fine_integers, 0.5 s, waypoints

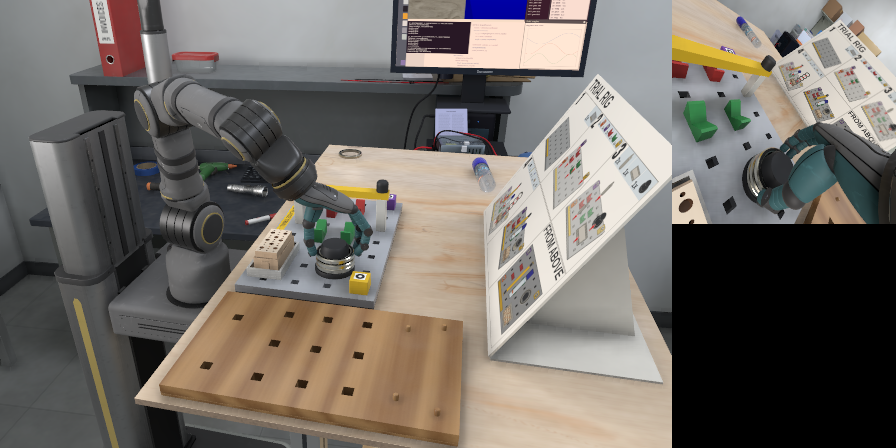R 410 -212 51, 1 1 -100, 94 35 1, 54, tips 13 7 105, 18 73 105, 4 73 106. Base. Camera 578 -894 438, -21 87 -44, 97 23 -1
40973,-21173,5097,17972,25756,210,5367,1250,703,10455,1755,7346,10532,369,7315,10554,0,0,0

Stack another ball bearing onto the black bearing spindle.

40960,-21207,4969,17995,25732,197,5157,1249,604,10455,1755,7247,10533,369,7216,10554,1,12,-1
